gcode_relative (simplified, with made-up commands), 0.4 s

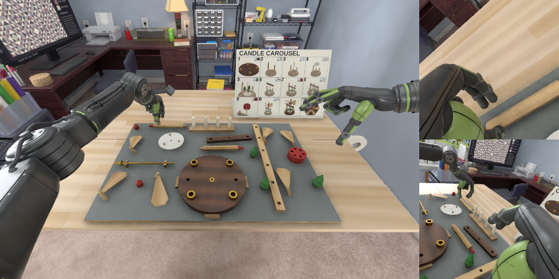R 471 -283 230, -2 55 -84, 71 59 37, 96, tips 15 -12 123, 24 105 124, 6 106 125, -10 40 66, -21 39 60. L 732 211 61, 0 0 -100, -100 0 0, 32, tips 15 -24 124, 23 -70 125, 6 -70 125, -10 -40 67, -21 -39 59. Base. Head 0 42. Camera 108 -3 502, 74 0 -67, 0 -100 0

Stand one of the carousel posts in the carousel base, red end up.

T1 G91 G1 X-0.5 Y0.7 Z0.4
T2 G91 G1 X0.1 Y0.5 Z-0.3 A0.0 B0.0 C0.0 S31.6
